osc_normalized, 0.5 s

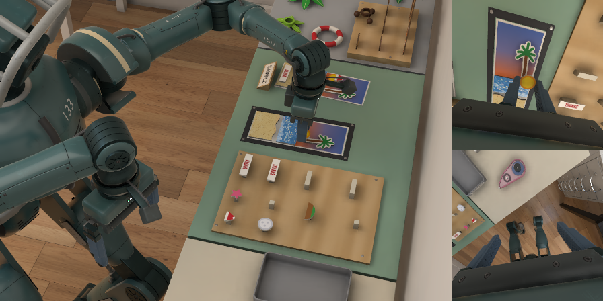R 407 -87 259, 0 0 -100, 0 -100 0, 110. L 405 451 38, -1 -1 -100, 37 -93 0, 29. Base. Camera 972 -547 1234, -41 53 -74, 80 60 -2

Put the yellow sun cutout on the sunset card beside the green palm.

[0.000, 0.000, 0.000, 0.000, 0.000, 0.000, -1.00, -0.076, 0.291, -0.131, 0.000, 0.000, 0.000, 0.53, 0.000, 0.000, 0.000]
